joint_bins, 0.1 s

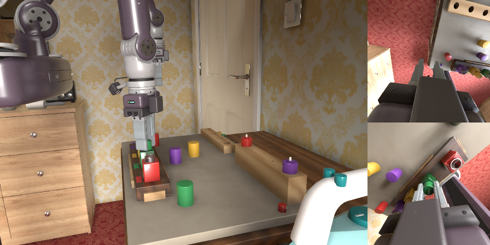R joints -30 32 30 113 0 4 66, 316 -41 107, 0 0 -100, -58 -81 0, 27. L joints 21 26 14 108 0 31 -21, 409 320 228, 1 0 -100, -1 -100 0, 27. Torso joints 799. Base. Camera 262 -658 291, 23 95 -22, 97 -25 -4

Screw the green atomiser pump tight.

127 123 136 123 120 130 183 0 128 129 125 130 128 128 128 73 128 128 128 128
